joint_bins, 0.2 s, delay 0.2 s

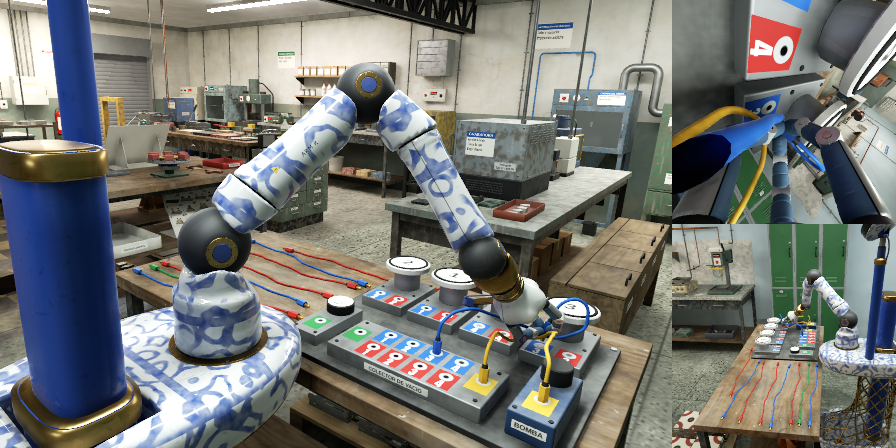R joints 25 41 -27 112 119 38 -131, 523 -375 941, 70 -24 -68, 64 -21 74, 4, tips 0 -7 144, 6 4 146, -16 3 145. Torso joints 570. Base. Camera -373 -605 1363, 74 62 -26, 64 -76 3

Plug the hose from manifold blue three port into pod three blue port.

126 133 126 134 150 143 108 1 128 128 128 128 128 128 128 128 128 128 128 128 128
